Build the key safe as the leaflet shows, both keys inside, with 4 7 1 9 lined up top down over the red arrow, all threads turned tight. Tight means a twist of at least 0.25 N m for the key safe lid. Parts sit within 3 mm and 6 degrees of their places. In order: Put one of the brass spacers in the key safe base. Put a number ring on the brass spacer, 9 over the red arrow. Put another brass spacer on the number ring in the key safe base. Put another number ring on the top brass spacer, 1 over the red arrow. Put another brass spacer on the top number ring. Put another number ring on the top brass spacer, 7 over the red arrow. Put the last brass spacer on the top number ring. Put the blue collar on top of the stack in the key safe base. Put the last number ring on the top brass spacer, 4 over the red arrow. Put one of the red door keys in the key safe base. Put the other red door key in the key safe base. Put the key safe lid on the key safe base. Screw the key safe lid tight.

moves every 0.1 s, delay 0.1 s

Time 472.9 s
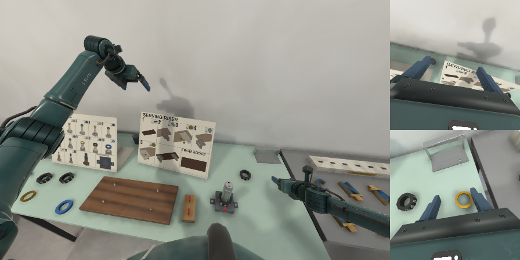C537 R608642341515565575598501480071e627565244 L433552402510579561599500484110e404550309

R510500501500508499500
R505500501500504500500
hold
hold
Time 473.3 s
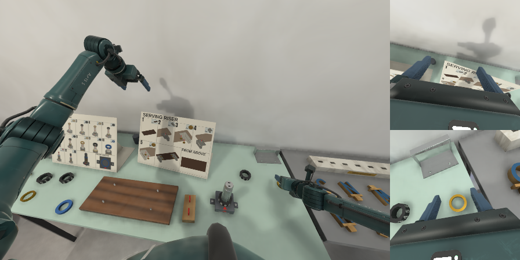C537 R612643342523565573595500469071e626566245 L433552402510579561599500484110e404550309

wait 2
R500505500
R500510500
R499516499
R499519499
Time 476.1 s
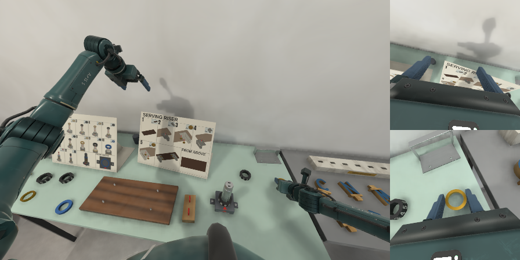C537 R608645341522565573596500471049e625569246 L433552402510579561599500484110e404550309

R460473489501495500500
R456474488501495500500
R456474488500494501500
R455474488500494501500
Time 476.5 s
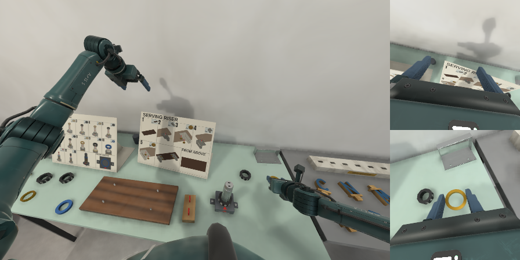C537 R591634336517565575598500479049e627566245 L433552402510579561599500484110e404550309

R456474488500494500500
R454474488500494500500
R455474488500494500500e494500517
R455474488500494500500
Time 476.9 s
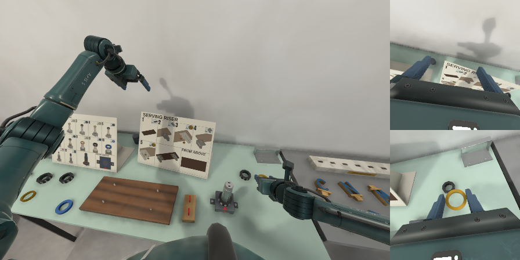C537 R571622330510565576599500488049e626566248 L433552402510579561599500484110e404550309

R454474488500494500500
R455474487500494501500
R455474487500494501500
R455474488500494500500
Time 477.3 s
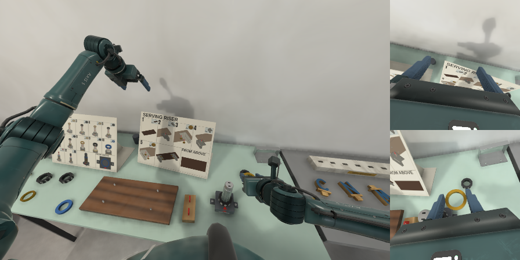C537 R551611324502565576600500497049e621567257 L433552402510579561599500484110e404550309

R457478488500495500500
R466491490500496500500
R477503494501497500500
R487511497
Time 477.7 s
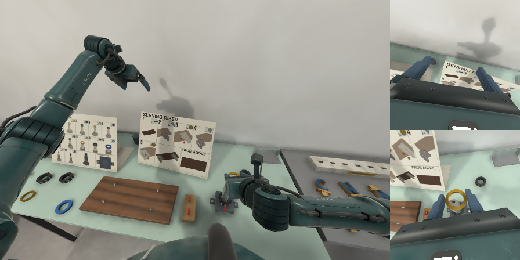C537 R535605320497565576600499504049e611571270 L433552402510579561599500484110e405550309

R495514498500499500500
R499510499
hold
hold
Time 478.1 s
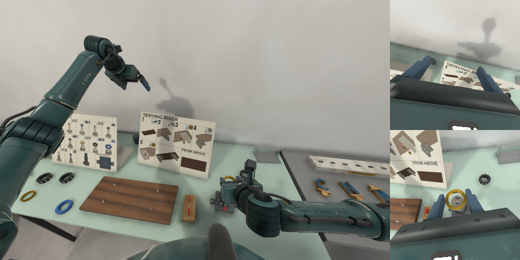C537 R532609319496565576600499506049e609575270 L433552402510579561599500484110e404550309

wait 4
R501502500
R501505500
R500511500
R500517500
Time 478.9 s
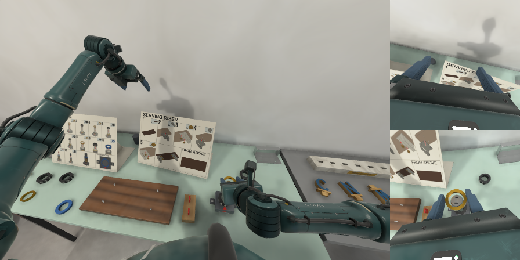C537 R532611319496565576600499506049e609575270 L433552402510579561599500484110e404550309

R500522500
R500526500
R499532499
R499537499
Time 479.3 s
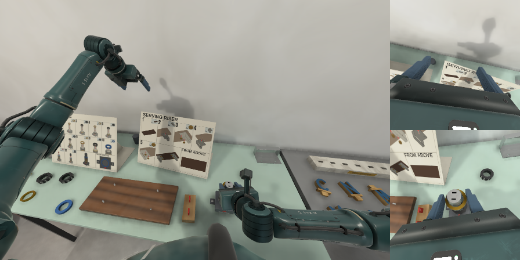C537 R532621319496565576600499505049e608578268 L433552402510579561599500484110e404550309

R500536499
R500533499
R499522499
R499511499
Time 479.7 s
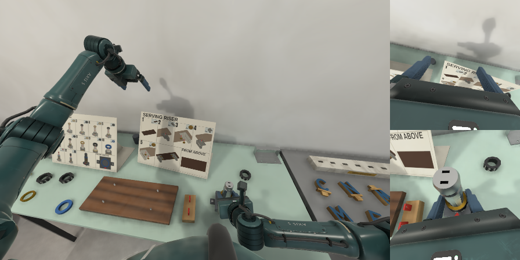C537 R533636320496565576600499505049e606584264 L433552402510579561599500484110e404550309

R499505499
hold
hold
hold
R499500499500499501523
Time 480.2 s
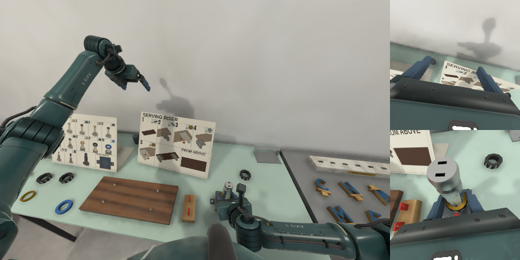C537 R533638320497565576600499505049e606586264 L433552402510579561599500484110e404550309

hold
R500499499499500500500
hold
hold
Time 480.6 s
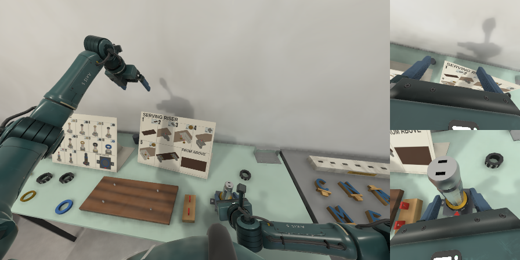C537 R532638319496565576600500506072e606585264 L433552402510579561599500484110e404550309

hold
R500499498500500500506
R500497495
R501494489
R502490481
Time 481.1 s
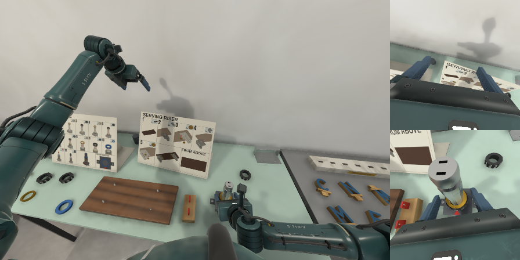C537 R532638318496565576600500506072e606585263 L433552402510579561599500484110e404550309

R503488477
R505488476
R511488481e513492491
R523489490
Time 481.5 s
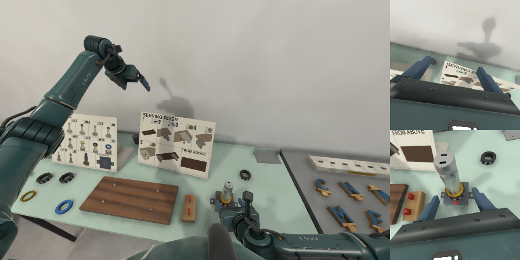C537 R534633309496565576600500506078e609585260 L433552402510579561599500484110e404550309

R534491500
R542493507499500500500
R544496512498500500500
R542498516
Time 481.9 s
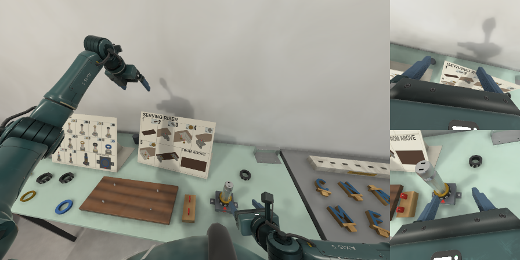C537 R547629307496565575600500506078e621575252 L433552402510579561599500484110e404550309

R532503523499501500500
R517510532
R507517539
R500520543
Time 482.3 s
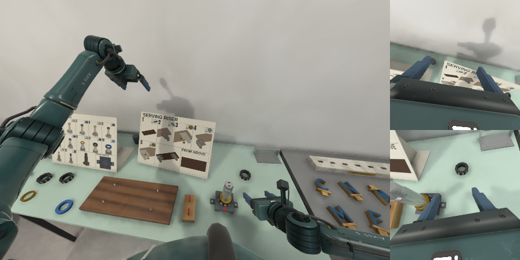C537 R561630318496567574600500505078e626566247 L433552402510579561599500484110e404550309

R498520544
R497519542
R497516534e485506523
R498511522
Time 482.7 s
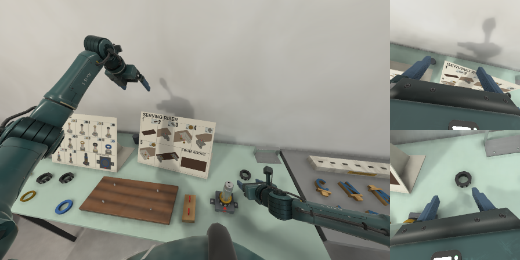C537 R561639337496567575600501505078e619571258 L433552402510579561599500484110e404550309

R499507512
hold
R500500501
hold
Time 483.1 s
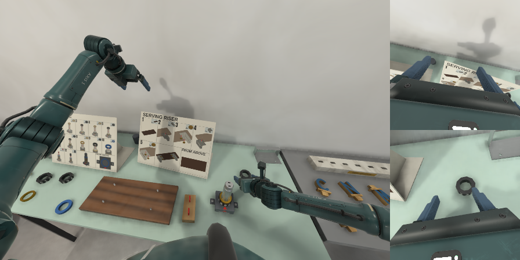C537 R561642343496567575600501505078e616572262 L433552402510579561599500484110e404550309

R500500500
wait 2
R503501504500503500500
R506502509500507500500
R510503515501512499500
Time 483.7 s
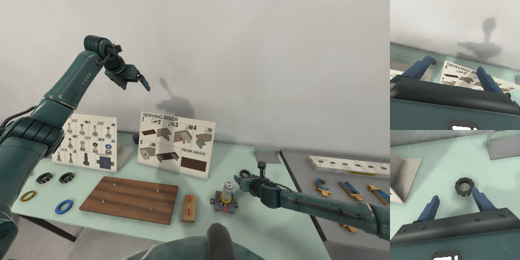C537 R562642345499567575600501501078e616572263 L433552402510579561599500484110e404550309

R513504519502516499500
R513505520502517499500
R512507517501515499500
R508511512501510500500
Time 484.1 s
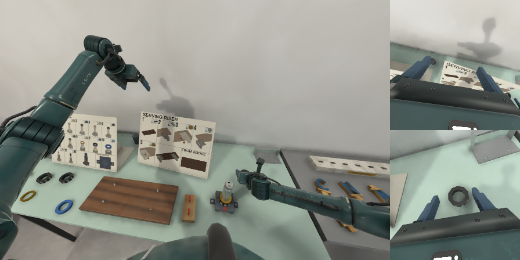C537 R567644352516565574598500479078e610576267 L433552402510579561599500484110e404550309

R504516506500505500500
R501516502500502500500
R500512500
R500506499
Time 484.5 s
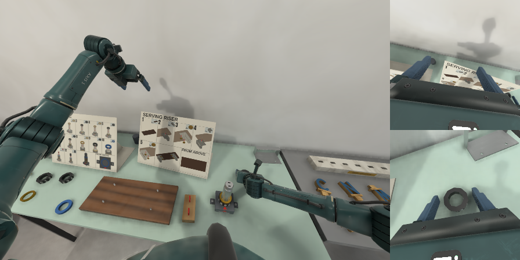C537 R569650355522565573596500471078e605580269 L433552402510579561599500484110e404550309

R500502500
hold
R500500500500500500460
R500500500500500500460
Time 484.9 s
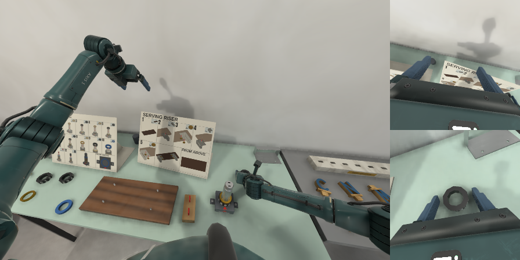C537 R569651355522565573596500471078e605581269 L433552402510579561599500484110e404550309

R500500500500500500460
R500500500500500500460
R500500500500500500460
R500500500500500500490
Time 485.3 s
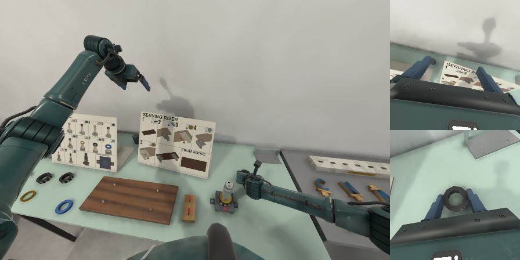C537 R569651355522565573596500471055e605581269 L433552402510579561599500484110e404550309

R500500500500500500490
R500500500500500500490
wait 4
R500495499
R499487499500499500500
R496475497500496500500
R492465494500491500500
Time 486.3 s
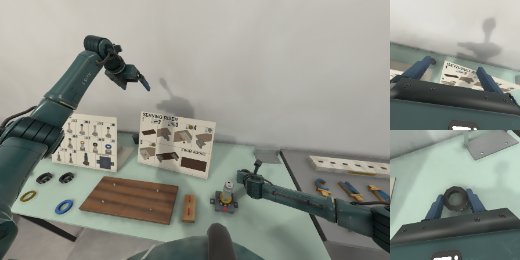C537 R568649354521565573596500472054e606580269 L433552402510579561599500484110e404550309

R488458490500487500500
R484454487500483500500
R482451486500481500500
R482452485500481500500
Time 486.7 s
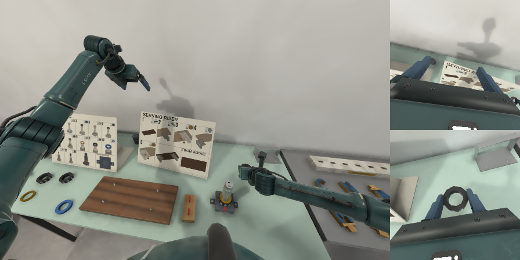C537 R563631350507564576600500491054e615570266 L433552402510579561599500484110e404550309

R482452485500481500500e517467491
R482453484499482500500
R482454484499482500500
R481456483500481500500
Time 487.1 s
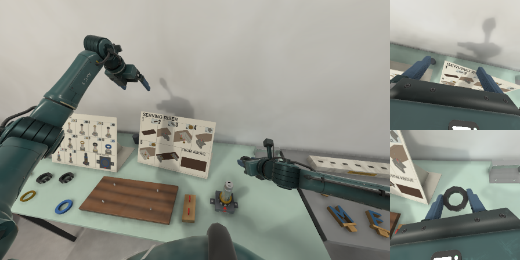C537 R555610343486565575598499519054e623556261 L433552402510579561599500484110e404550309

R479470480500481501500
R476489476499481501500
R472508471499481500500
R470522468500482500500
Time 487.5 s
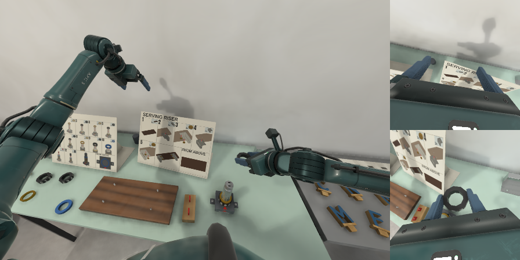C537 R545597334465565568589500546054e626547257 L433552402510579561599500484110e404550309

R472525470500483500500
R477522474500486501500
R484516481500490501500
R491509489500494500500
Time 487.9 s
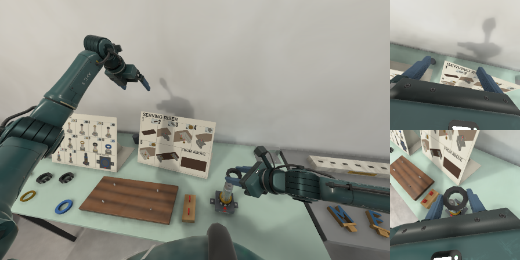C537 R533606321449565557575500566054e626552257 L433552402510579561599500484110e404550309

R496504496
hold
R500500500
hold
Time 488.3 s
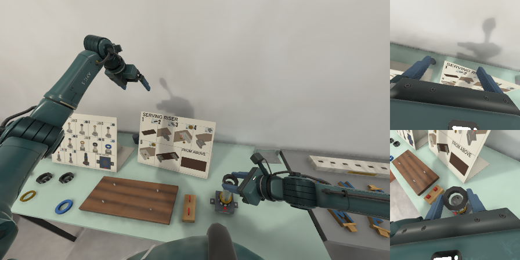C537 R531609318446565554571500570054e625553258 L433552402510579561599500484110e404550309

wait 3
R500502501
R500505501
R500511500
R499517500
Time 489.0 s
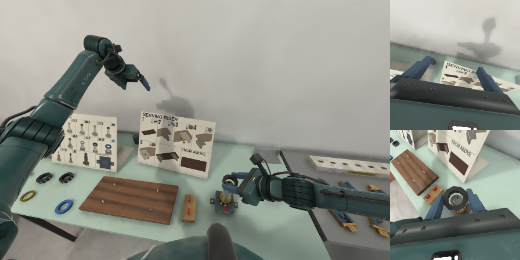C537 R531610319446565554571500570054e625554258 L433552402510579561599500484110e404550309

R499521500
R500524500
R500530499
R499534499
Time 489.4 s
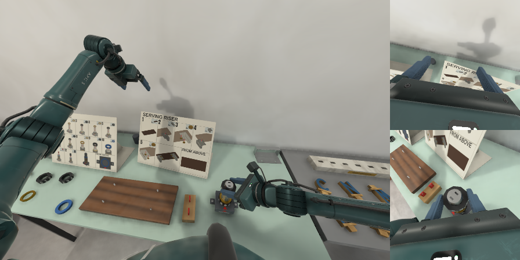C537 R531620319447565555571500570054e624559258 L433552402510579561599500484110e404550309

R499535499
R499530498
R499520498
R499510498
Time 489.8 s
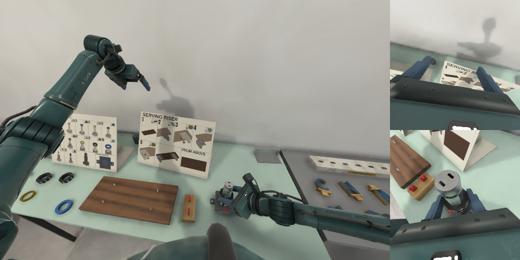C537 R531634319447565555571499570054e621568257 L433552402510579561599500484110e404550309

R499504498
hold
hold
R499501498499500500524 L494502495500499500500
R500500498 L487504488501498500500
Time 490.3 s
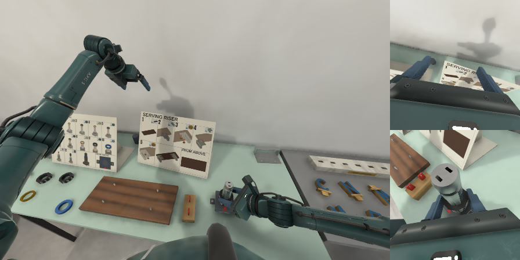C537 R531636319447564555572499570054e620570257 L433552402510579561599500484110e404550309

R502494496499501500500 L477507479502496500500
R507484495500503500500 L469510472502495500462
R513472491500506500500 L464511467502495500500
R518463487500508500500 L463511465502494500500
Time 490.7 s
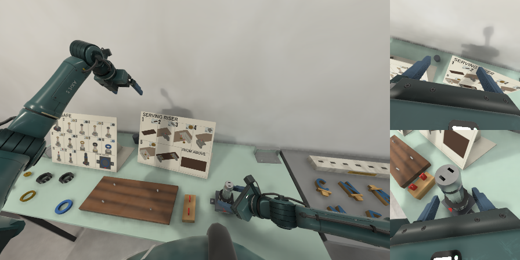C537 R532633317448565556573500568078e622568255 L423555393506577563599500489107e394554301

R522459485500510500500 L462512464501494500500
R524462488500510500500 L462513465501494500500
R531473497500510500500 L461513465502493500500
R537488507500510500500 L463512465502494500500
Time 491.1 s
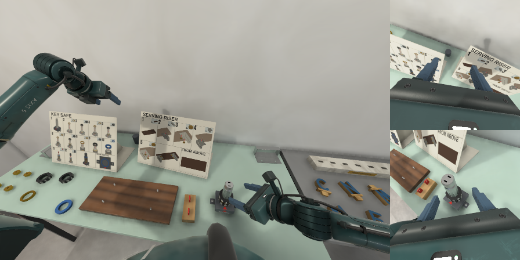C537 R541616311456565562582500558078e629559244 L406561378501575566600500499072e378555281

R537502518500511500500 L463512464502494501500
R531511526500510500500 L463512465502494501500
R515517532501509500500 L463512466502495500500
R501519536501509500500 L461512465502494500500e505444452
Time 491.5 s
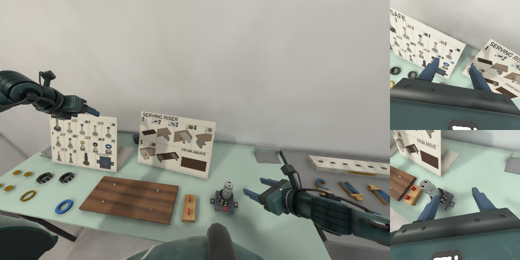C537 R556615318466565568590500544078e631555238 L390567363494573568600501509072e367535256

R494515529500507500500 L461512464502494500500
R494509519500505500500 L461512465502494500500
R497505509 L461514466502494500500
L461516471502494500500
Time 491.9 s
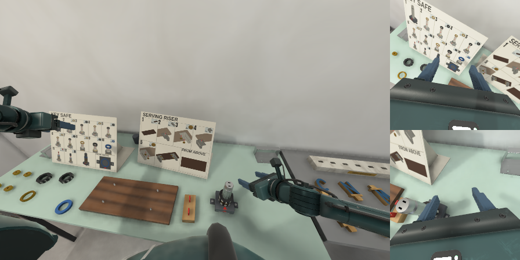C537 R556622330473564572594500535078e627562248 L373573347487570570598500518072e370515236

L458521477501494501500
L457526484501494501500
R499500500 L457530489502494501500
L457531492502493501500
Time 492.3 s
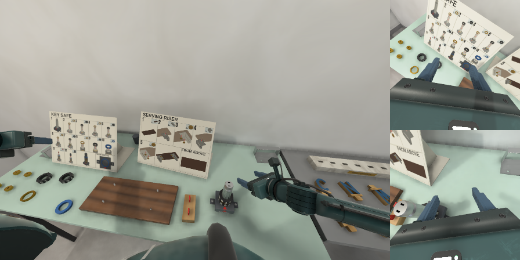C537 R556622331474564572594500534078e627562249 L355582337481568570596500527072e372513231

L457530493502493501500
L456530492502494501500
L456531492502494502500
L456532492501493502500
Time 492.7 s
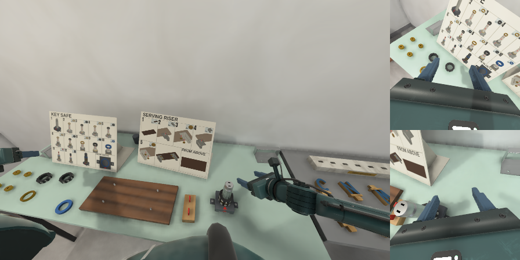C537 R556622331474564572594500534078e627562249 L336595334473566571593499536072e369519234

L457530493502493501500
L456531492502493501500
L457531493502494501500
L460532493502494501500
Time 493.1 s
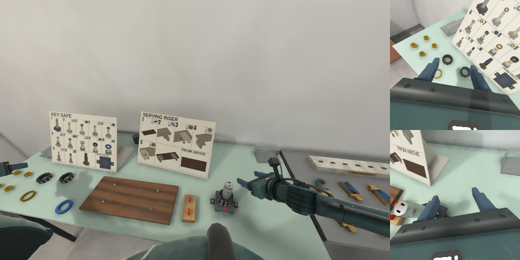C537 R556622331474564572594500534078e627562249 L317610331465563569589500545072e366529241

L469537494502493501500
L478542496502493501500
L487544499502494501500
L494545499501494502500
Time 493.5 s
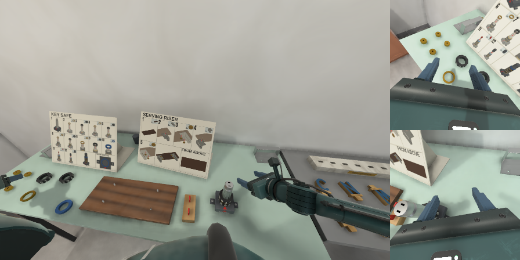C537 R556622331474564572594500534078e627562249 L303626328458561568585499553072e366541253

L498535500501495501500
L500523500501496501500
L500511500
L500504500
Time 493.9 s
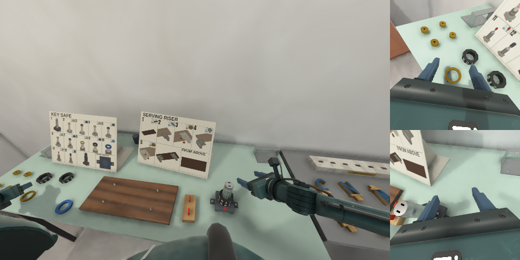C537 R556622331474564572594500534078e627562249 L302641328453558566581500558072e369553262

hold
hold
hold
L501506501
L502513501
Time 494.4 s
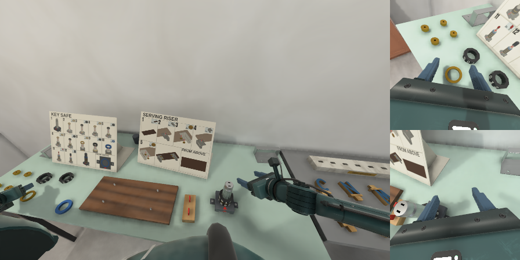C537 R556622331474564572594500534078e627562249 L302642328452558566581500559072e369554263

L503521501499500499500
L502523501
L501519501
L500511500
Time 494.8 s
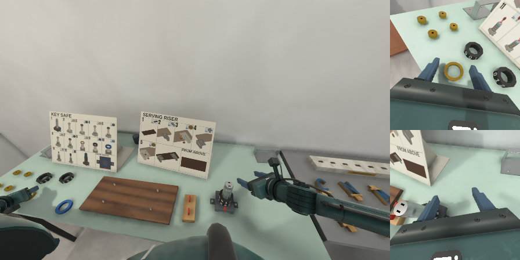C537 R556622331474564572594500534078e627562249 L303650329453559565581500559072e372562266

L500505500
hold
hold
L500501500500500500460
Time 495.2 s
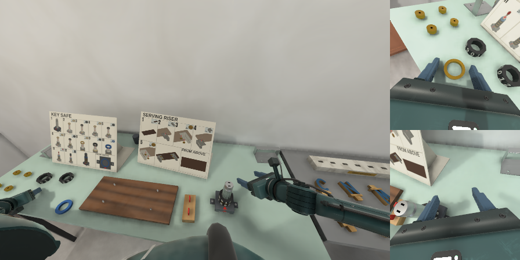C537 R556622331474564572594500534078e627562249 L303652329453559565581500559072e374566267

L500501500500500500460
L500501500500500500460
L499501499499500501460
L498501500499500501460
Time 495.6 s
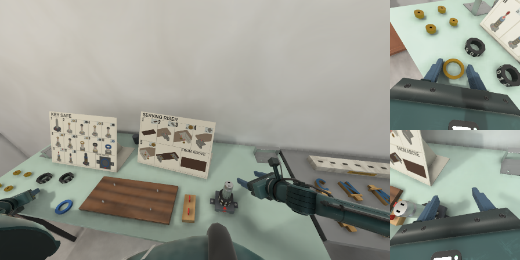C537 R555622331474564572594500534078e626562249 L303653329453559566581499559053e374566267

L499501500500499500490
L500501500500500500490
L500501500500500500490
hold
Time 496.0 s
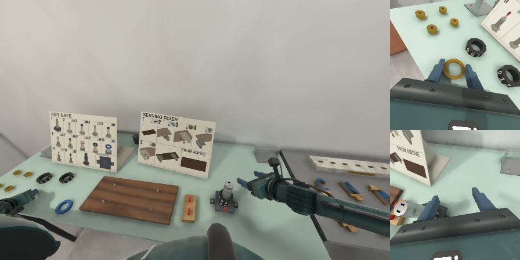C537 R556622331474564572594500534078e627562249 L303652329453559566581500559048e374566267

hold
hold
hold
R506500504500501500500 L501496501
R514500509500503499500 L503491501
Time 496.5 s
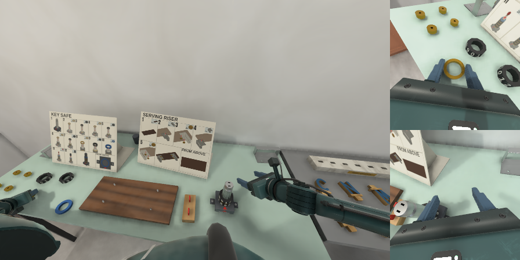C537 R556622331474564572594500534078e627562249 L303652329452559565581500559048e374566267

R525500515500506499500 L512484500500503500500
R535500521500508500500 L526481500500505500500
R539500523500508500500 L540482501500507500500
R538500523500508500500 L550485501500509500500
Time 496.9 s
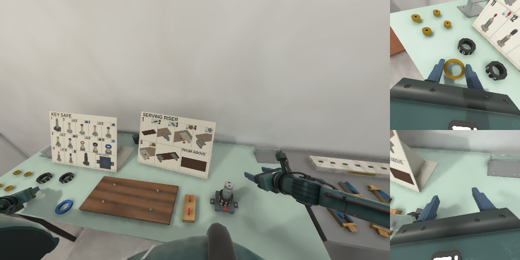C537 R568622338481564574597500525078e628560248 L311646329455559567583500556048e370555263

R529501518500506500500 L555487500500510500500
R517500511500504499500 L556488500501511500500
R508500504 L555489500501511500500
L556489500500510500500
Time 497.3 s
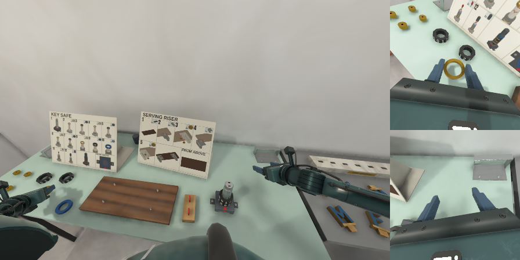C537 R579622345487564575599499517078e628559248 L334641328466559573591500542048e367543255

L555488500500510500500
L556488500500510499500
R500500500 L556489500501510499500
L555489500501510500500
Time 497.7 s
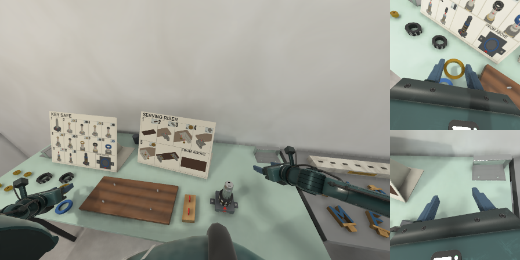C537 R579622345487564575599499517078e628559248 L359636328477559577596500529048e366537250

L555489499500510500500e500498495
L555489499500510500500
L556489499500510499500
L556489499500510499500
